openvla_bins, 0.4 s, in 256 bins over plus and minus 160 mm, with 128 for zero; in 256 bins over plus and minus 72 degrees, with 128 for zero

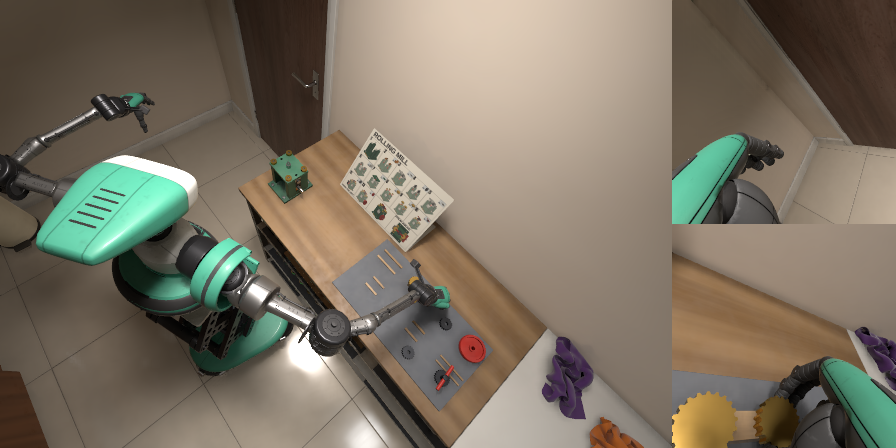R 348 275 1167, -7 46 88, 98 -12 14, 43, tips 15 17 124, 24 75 125, 7 74 125, -9 41 61, -21 40 55. L -717 -412 1204, -8 26 96, -2 96 -27, 96, tips 15 12 123, 21 -106 124, 4 -106 125, -13 -107 122, -28 -104 102. Base. Camera 1187, 7 -46 -88

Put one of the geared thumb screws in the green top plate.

129 118 111 128 127 127 75 128 128 128 128 128 128 128 128 128 128 129 126 128 129 126 128 128 128 128 128 128 255 128 128 128 128 128 128 128 128 128 128 128 128 128 128 128 128 128 128
